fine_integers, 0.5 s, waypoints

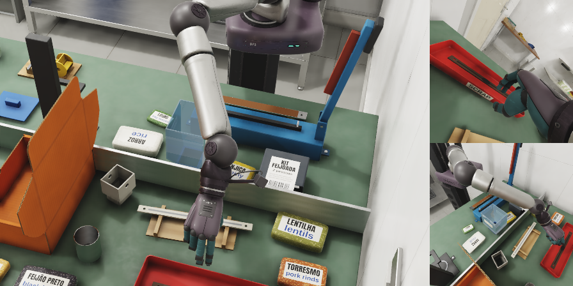R 805 -155 896, 19 -6 -98, 95 -23 20, 30, tips 15 24 125, 24 69 125, 6 69 125, -10 41 66, -22 39 60. Base. Camera 1599 -179 2055, -70 2 -71, 0 100 4
80508,-15523,89636,23394,18318,1710,2951,1507,2448,12452,2379,6921,12535,591,6877,12512,-993,4056,6570,-2150,3914,5960,0,0,0

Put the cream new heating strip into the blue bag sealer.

66312,-18660,88857,24280,19761,138,2922,1498,2493,12448,2374,6908,12533,588,6871,12516,-1004,4088,6529,-2065,3880,5900,-13,4,1
